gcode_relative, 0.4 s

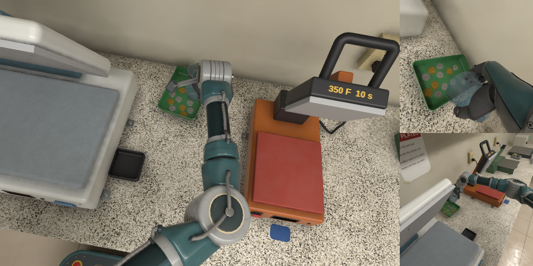R 709 -311 122, 3 -9 -100, 89 45 -2, 64, tips 15 9 125, 21 87 126, 4 89 125, -12 89 122, -27 86 110. Camera 217 -351 798, 45 1 -89, 17 -98 7

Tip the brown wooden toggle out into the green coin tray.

G91 G1 X54.2 Y-9.4 Z-24.9 A-20.0 B-9.6 C-3.5 S49.6
M100 (thumb) -0.6 0.7 -1.2
M100 (index) 0.1 -1.1 -0.6
